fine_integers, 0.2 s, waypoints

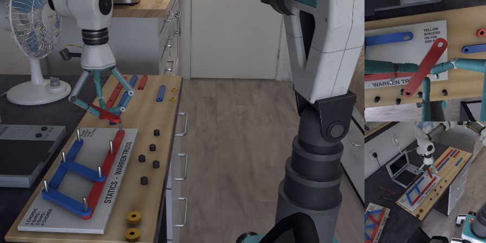R 523 -137 75, -1 -1 -100, -78 -63 1, 21, tips 0 -20 167, 12 10 166, -12 9 167. Base. Camera 495 778 513, -16 -88 -44, -98 18 0
52342,-13673,7483,28259,-13513,-79,2066,0,-1973,16709,1208,955,16626,-1200,908,16695,0,0,0

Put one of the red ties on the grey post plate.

54172,-10038,7112,28973,-12207,8,590,0,-1412,16504,1108,556,16428,-957,514,16503,-4,2,2
